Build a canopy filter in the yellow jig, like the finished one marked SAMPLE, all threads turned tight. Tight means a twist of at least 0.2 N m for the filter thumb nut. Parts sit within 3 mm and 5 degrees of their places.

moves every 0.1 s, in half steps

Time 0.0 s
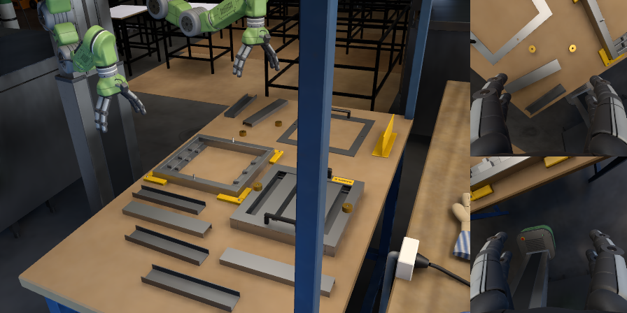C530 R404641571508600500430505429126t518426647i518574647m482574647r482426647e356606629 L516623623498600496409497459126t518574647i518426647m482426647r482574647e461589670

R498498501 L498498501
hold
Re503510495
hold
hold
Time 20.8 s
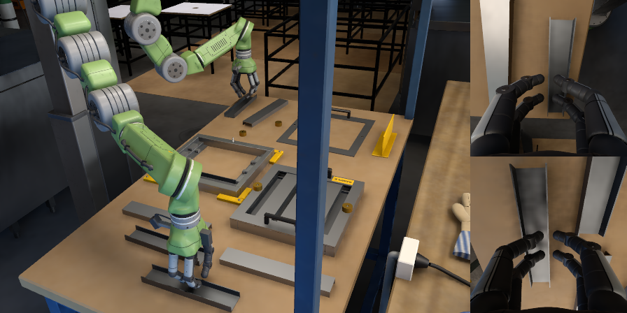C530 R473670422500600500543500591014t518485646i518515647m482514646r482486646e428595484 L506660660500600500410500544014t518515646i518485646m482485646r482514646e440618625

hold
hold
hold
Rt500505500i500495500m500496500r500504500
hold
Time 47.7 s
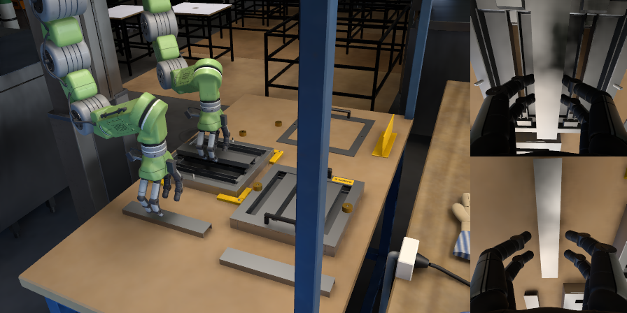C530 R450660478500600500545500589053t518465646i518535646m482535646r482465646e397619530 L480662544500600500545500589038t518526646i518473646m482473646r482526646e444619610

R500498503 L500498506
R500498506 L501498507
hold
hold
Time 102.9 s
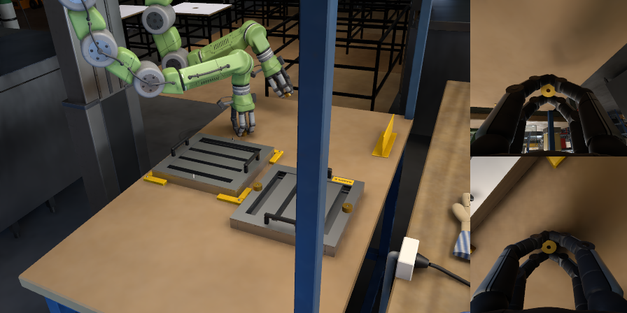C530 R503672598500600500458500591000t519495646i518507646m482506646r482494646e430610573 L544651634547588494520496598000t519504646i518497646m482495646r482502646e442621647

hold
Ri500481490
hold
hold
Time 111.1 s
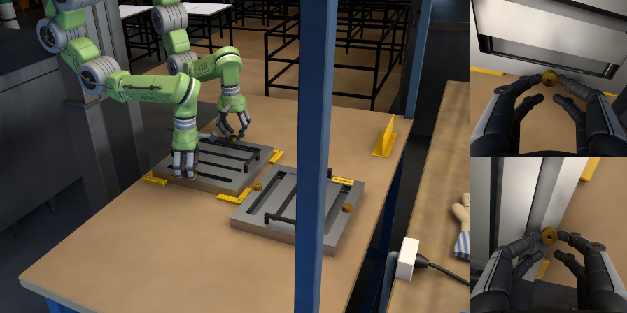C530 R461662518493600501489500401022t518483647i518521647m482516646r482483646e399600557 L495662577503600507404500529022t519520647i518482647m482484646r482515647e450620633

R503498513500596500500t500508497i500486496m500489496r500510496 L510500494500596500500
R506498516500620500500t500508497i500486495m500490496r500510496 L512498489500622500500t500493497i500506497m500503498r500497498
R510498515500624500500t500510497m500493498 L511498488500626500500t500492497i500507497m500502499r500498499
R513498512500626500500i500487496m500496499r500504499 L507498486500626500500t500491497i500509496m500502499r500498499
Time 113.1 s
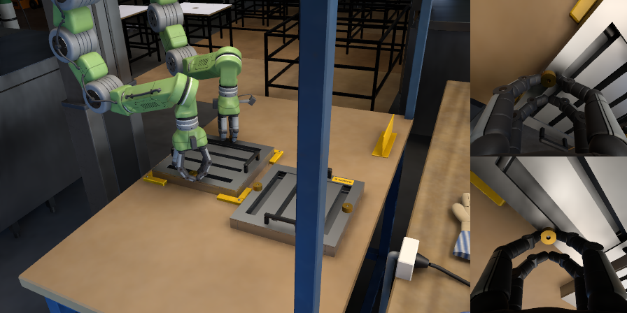C530 R466662513502600493597499524019t518483647i518518646m482506643r482492643e400614557 L489663572493600500506500400019t518517647i518482646m482493643r482507643e450615634

R483498505501626502500 L504498520499626498500i501512496m500501500
R484498509501626502500 L509498519499626498500t500492497i501511496m500500499r500500499
R485498510498628501500t500507498i500492498m500499500r500501500 L512498516502626499500t500494498i501508498m500500499r500501500
R486498515498628501500t500502499i500497499m500499500r500501500 L515498514502626499500t500498499i500503499m500501500r500500501
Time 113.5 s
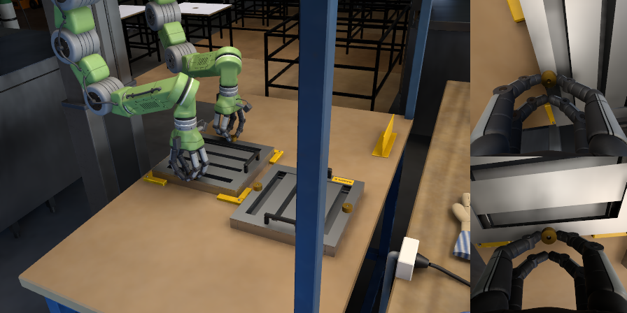C530 R463663514496600494579500439019t518483647i518518647m482506643r482492643e401616556 L491663576495600505426500433020t518518647i518482646m482492643r482507643e449612634

R489498515500618500500t500499500i500501500m500501500r500499500 L515498511500618500500t500501500i500499500m500500501r500500501
R494498511500576500500t500498500m500501500r500499500 L511498506500578500500i500498500m500499501r500501500
R497498505500530500500t500498500i500501500m500502500r500498500 Lt500501500i500497500m500498500r500502500
Rt500498500i500502500m500503500r500497500 Lt500501500i500497500m500497500r500503500
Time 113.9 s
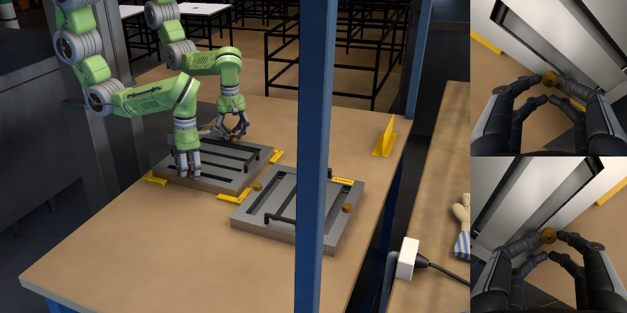C530 R461662516493600497535500406023t518481647i518520647m482507643r482491643e401617556 L493662577499600507401500483024t518520648i518481646m482492644r482508643e449610634

Rt500495500i500505500m500509501r500492501 L497500503500500500500t500504499i500494500m500491501r500509501
Rm500512502r500490502 Lt500504499i500496500m500489502r500511502
Rt500497500i500502500m500511503r500490503 Lt500503499i500498500m500489502r500511502
R498500501500496500500m500508502r500493502 L498498501500496500500t500501500
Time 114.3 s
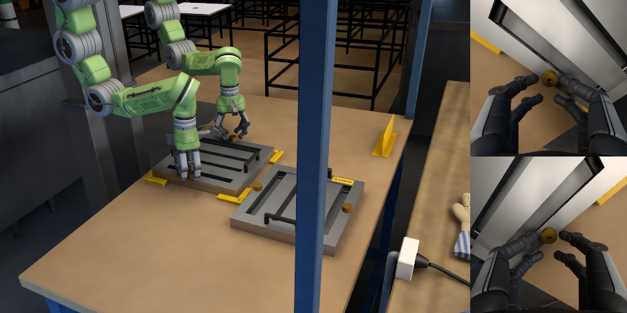C530 R461662516494600498534500406032t518476647i518525647m482518645r482482645e401617556 L493662577499600507401500484033t518524647i518476646m482482645r482518645e449610634

R502498496500460500500m500505501r500495501 L492498499500460500500t500499500m500495501r500505501e498498501
R504496489500414500500m500503501 L485496498499412498500m500497501
R507492486500386500500m500502501 L482494495499382498500r500502501
R509492489500378500500 L485492492498376501500
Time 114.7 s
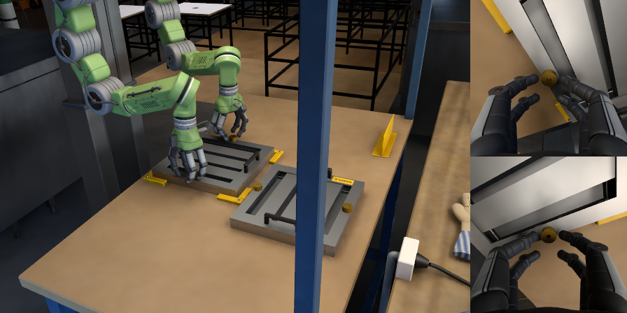C530 R462662514495600495575500434032t518476647i518524647m482523646r482477646e401615556 L491662576496600506422501437032t518524647i518476646m482477646r482523646e449611635

R513494494500376500500 L489492488498374501500
R516498497499376498500 L492496485500374500500
R517500501500376497500 L495500483500374500500
R517498507502378499500 L498500483500374500500
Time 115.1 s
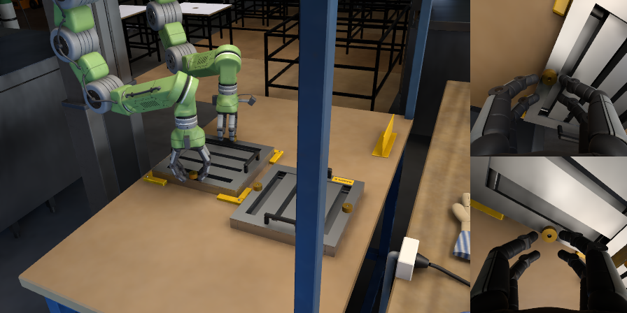C530 R466661513501600493599500516032t518476647i518524647m482523647r482477646e400614556 L489661573493600500500500400032t518524647i518476646m482477646r482524647e450614634

R514498509500376500500 L504498486500374500500
R513498512499376498500 L507498486498374501500
R510498515499376498500 L509498489497374500500
R506498516500376500500 L512500492500374500500
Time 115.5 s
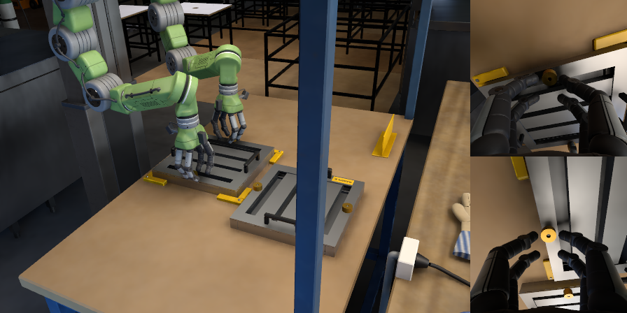C530 R469661514506600496559500580032t518476647i518524647m482523647r482477646e400613556 L490661570495600495571500429032t518524647i518476646m482477646r482524647e450616634

R502498517500376500500 L514500495500374500500
R499498520500376500500 L517500498500374500500
R496498520500376497500 L517498501500374500500
R492500518502376499500 L515498505500372500500
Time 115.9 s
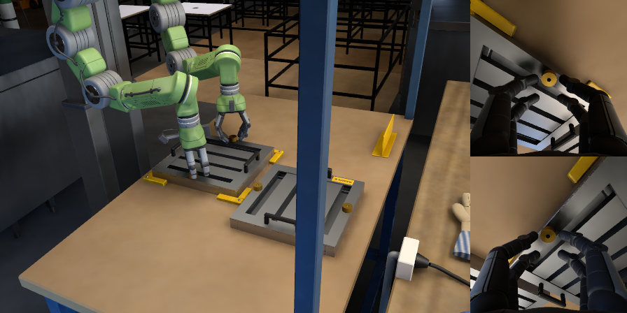C530 R469661518507600502475500597032t518476647i518524647m482523647r482477646e400611557 L494661568501600493599500511032t518524647i518476646m482477646r482524647e450618634

R489500515500378500500 L514498509499374498500
R485498513499378498500 L512498514499374498500
R482498510499376498500 L509500516498374501500
R481498506500376500500 L506498519498374501500
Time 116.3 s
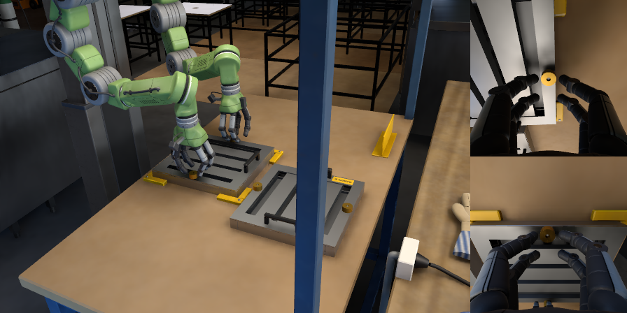C530 R466661521503600507406500533032t518476647i518524647m482523647r482477646e399607557 L497661571507600497543500590032t518524647i518476646m482477646r482524647e450618634

R481500503500376500500 L502500520500374500500
R483498499500376500500e500472500 L497500518500374500500e502502499
R482502495500374500500 L493502517500374500500e502508496
R485504492502376499500t500503500i500497500m500498500r500501501 L490502516500374500500t500498500i500501500m500501500r500498500
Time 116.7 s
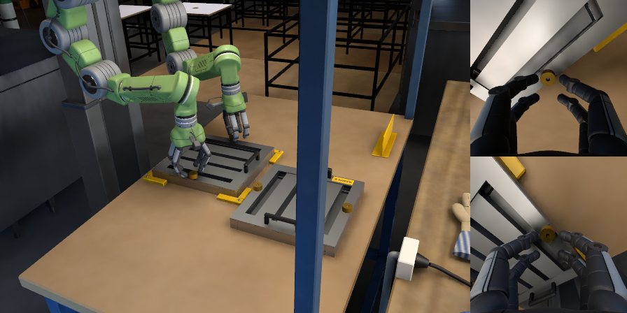C530 R463661521497600507409500458032t518476647i518524647m482523647r482477646e400603557 L497661574507600502467500594032t518524647i518476646m482477646r482524647e450619633

R488506489502376499500t500506500i500494500m500495500r500504501 L486506515500374500500t500495500i500504500m500504500r500495500
R491504487499380498500t500506500m500495500 L486506512500378500500t500495500r500495500
R492504491499416498500t500506500i500494500m500495500r500506500 L489506509500414500500t500495500i500504500m500504500r500495500
R496502495500462500500t500503499i500497499m500498499r500503499 L495500504499462498500t500495500i500504500m500504500r500495500
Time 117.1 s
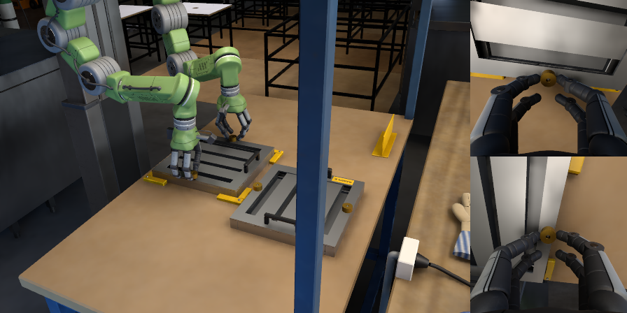C530 R461663518493600502476500403022t518481647i518519647m482519647r482481647e399600557 L495663577503600507405500532023t518519647i518480646m482480646r482519647e450620633

Rt500505498i500493498m500494498r500507498 Lt500499500i500504500m500504500
R498498501500502500500t500509496i500488495m500490496r500510496 L498500501500504500500i500501500m500504500
R501498507500540500500t500510496i500486495m500489496r500511496 L503500497500540500500t500495498i500505498m500504498r500496498
R503498513500588500500 L509500495500588500500t500491497i500510497m500507497r500491497
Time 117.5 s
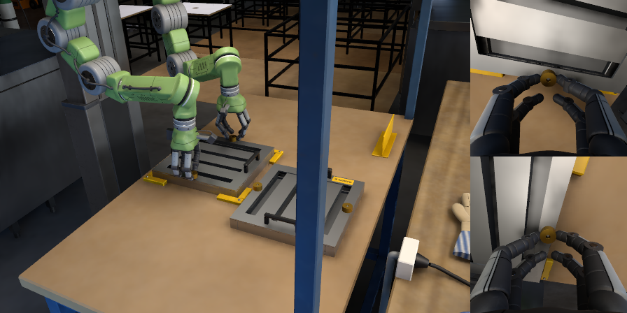C530 R461663518493600502478501403020t518482647i518518647m482512644r482489644e399600557 L495663577503600507405501531022t518518647i518480647m482484646r482515647e450620633

R509498516498620501500t501511496i500486495m500495498r500505498 L511498491500618500500t500489496i500513495m500510496r500488495
R512498514498626501500 L511498488500626500500i500514495
R514498509500626500500 L507498486500626500500i500515495m500506498
R515498505500626500500 L502498485500626500500
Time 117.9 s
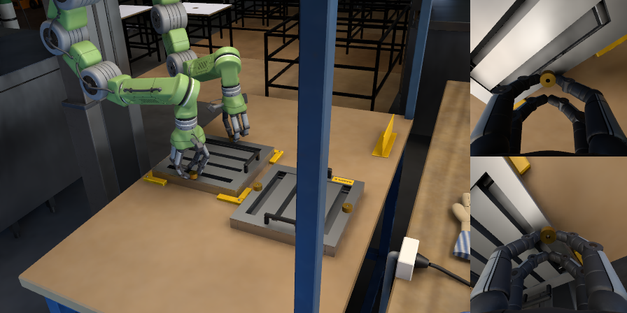C530 R463663521497600507408500460019t519482647i518517647m482507642r482493643e400604557 L498663574507600502468500595019t518516646i518481646m482492643r482506643e450619634

R517498501500628500500 L498498483502626499500i500514495
R516498497498626501500 L494498484502626499500
R513498494498626501500 L490498485500626500500
R512498489498626501500e500514500 L487498488500626500500
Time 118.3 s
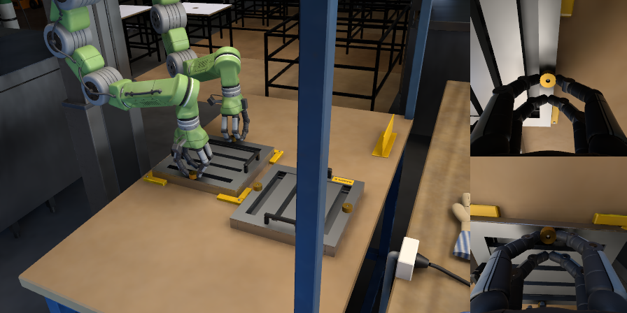C530 R467663521503600507412499547019t519482647i518517647m482507642r482493643e400609557 L497663570507600496554500584019t518516646i518481646m482493643r482506643e450619634

R509498486499626498500e498512501 L484498490500626500500
R505498485499628498500e500512500 L481498493500626500500
R501498483500628500500e502512499 L477498499500626500500e500498500
R498498483500626503500 L479498503500626500500e502502499
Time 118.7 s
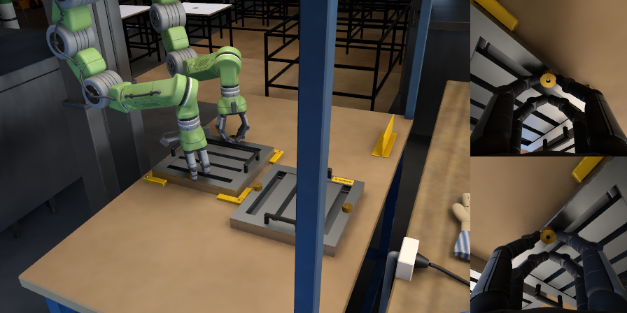C530 R470663518508600502482500598019t519482647i518518647m482507642r482493643e400611557 L494663568501600492600500510019t518517647i518481646m482493643r482506643e449618634

R494498484500626503500 L480498507502626499500m500502500r500498500e503500497
R490498485498626501500 L481498512502626499500e503496497
R485498486498626501500 L483498515500626500500e503490497
R484498490500626500500 L486498518500626500500t500491497i500512496m500502499r500498499
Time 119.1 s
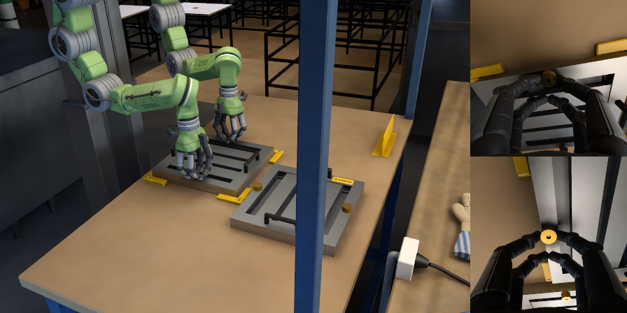C530 R469663514506600496565500576019t519483647i518518647m482507642r482493643e400613557 L490663569495600494570499428019t518517647i518482646m482492644r482506643e449617634

R481498493500626500500 L489498521502626499500i500511496m500501499r500499499
R479498497498626501500t500510497i501484494m500498500 L493498522502626499500m500500499
R480498502500628503500i501485494 L497498521502626499500t500491497i500509497r500501500
R480498504501626502500 L502498520500626500500
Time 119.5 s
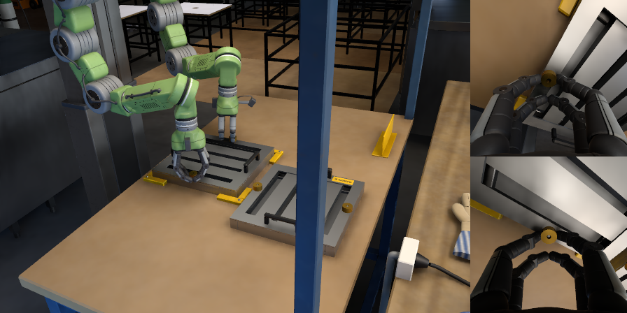C530 R465663512501600493600500508019t519483647i518518647m482507643r482493643e400615557 L489663572493600500498500400020t518517647i518482646m482492643r482506643e449615634

R481498509500626500500t500509497i501486495m500499500r500501500 L506498519500626500500i500510497m500501500r500499500
R482498513500626500500t500507497i501488496 L510498518502626499500t500492497i500509497
R486498515500626500500t500503499i500495499m500499500r500501500 L513498515502626499500t500497499i500504499r500499500
R490498516501622502500t500499500i500499500m500500499r500500499 L513498512502624499500t500501500i500499500m500499500r500501500
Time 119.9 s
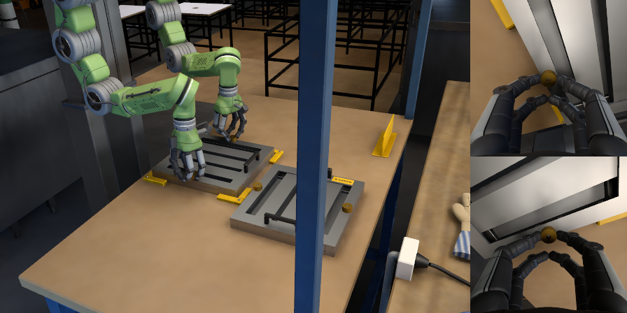C530 R462663514495600495568500427020t518483647i518519647m482507643r482493643e400616556 L491663576496600506421500438020t519517647i518482646m482492643r482506643e449612635

R495498512501586502500t500499500i500501500m500501500r500499500 L509498508500586500500t500501500i500499500r500502500
R498498507500538500500t500498500i500502500m500502500r500498500 L504498505500538500500t500502500i500498500m500498500r500503500
R497498503i500502499m500503500r500497500 Lt500502500i500498500m500497500r500503500
Rt500496500i500504500m500506501r500494501 Lt500504499i500496499m500494500r500506500
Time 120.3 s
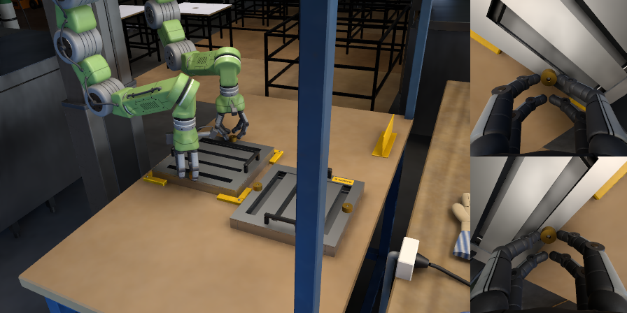C530 R461663516493600499524500403025t518480647i518521647m482509643r482491643e401617556 L493663577499600507401500484025t519520647i518479647m482490643r482509643e449611635

Rt500496499i500505499m500511502r500490502 Lt500504500i500496500m500490502r500511502
Ri500503500m500511503r500489503 Lt500503500i500498500m500490503r500511503
Ri500501500m500509503r500491503 Lm500492502r500509502
R500498500500488500500i500499500m500506502r500494502 L497498500500488500500m500495501r500506501
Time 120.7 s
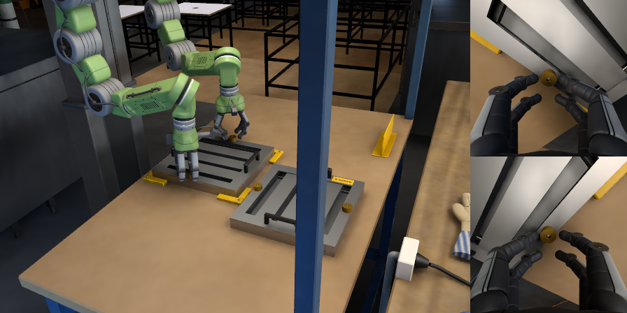C530 R461663516493600499525500403032t518476646i518524647m482520646r482480646e401617556 L493663577499600507401501484032t519524647i518476647m482480646r482520646e449611635

R503496495500446500500 L492496497500444500500m500497501e502498499
R506494489500402500500r500498500 L486494493500402500500r500502501e503500497
R509494486500378500500 L485492492498378501500
R512494489499374498500m500501500 L485494489498374501500
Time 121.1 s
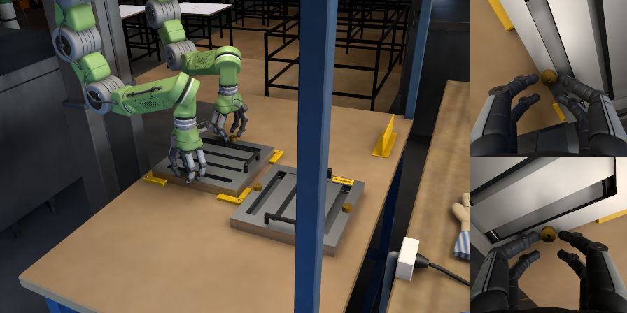C530 R462662514495600495574501433032t518476646i518524647m482523647r482477647e401615556 L490662576495600505426500432032t519524647i518476647m482477647r482523647e449611634

R513494494499374498500 L491496487500374500500
R514496498500374500500 L492498485500374500500
R517498501500374500500 L497498484500374500500
R517498504502374499500 L501498483500374500500
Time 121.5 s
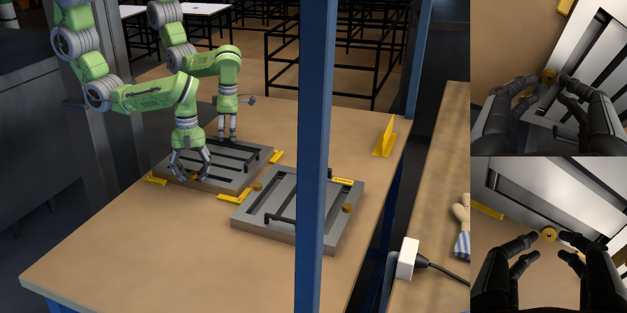C530 R465661512500600493600500505032t518476646i518524647m482523647r482477646e401614556 L489661573493600500496500400032t519524647i518476647m482477647r482523647e450614634

R514498509500374497500 L505500485500374500500
R513498512499376498500 L508498488499374498500
R509498516499374498500 L512498489499374498500
R506500519500374500500 L513498494500374500500
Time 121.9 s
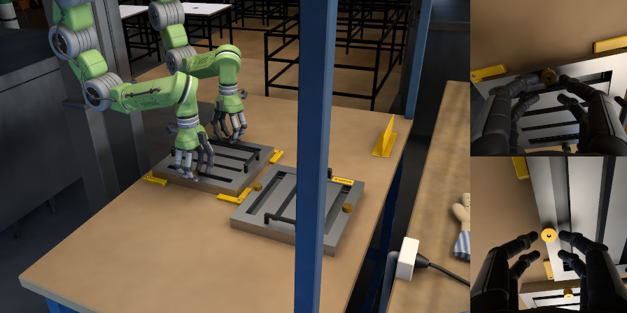C530 R469661514506600496559500581032t518476646i518524647m482523647r482477646e400612557 L491661569496600494575499434032t519524647i518476647m482477647r482523647e450616634

R503498519500374500500 L514498495498374501500
R500498518500374500500 L516500500500374500500
R495498518500374500500 L517498504500374500500
R490500516502374499500 L515498508499374498500
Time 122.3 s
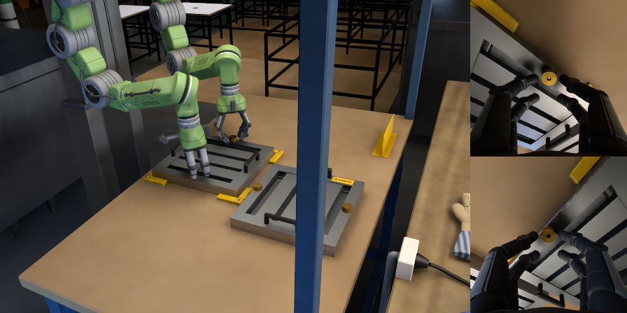C530 R469661518506600503463500593032t518476646i518524647m482523647r482477646e400610557 L495661568502600493596500528032t519524647i518476647m482477647r482523647e450617634

R488500516502374499500 L513500512499372498500
R485498513500374497500 L511500512498374501500
R484498509499374498500 L508498515498374501500
R481498506499374498500 L505498517500374500500
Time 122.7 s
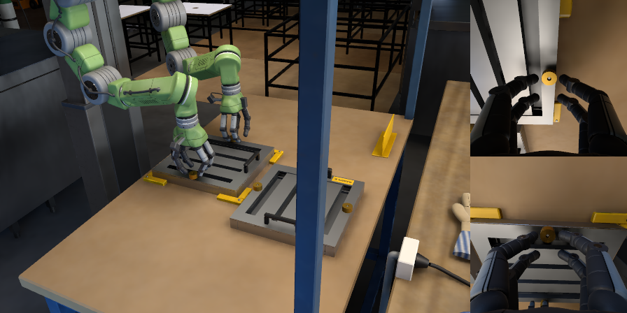C530 R466661521502600507404500529032t518476646i518524647m482523647r482477646e400607557 L497661571507600497537500593032t519524647i518476647m482477647r482523647e450617634

R481498503500374500500 L499500520500374500500
R480500499500374500500 L497500518500374500500e503510497
R483502493500374500500e502478499 L495502518500374500500
R486504491500374500500t500503500i500496500m500496500r500503500e500476500 L490504516500374500500t500495500i500503500m500504500r500496500
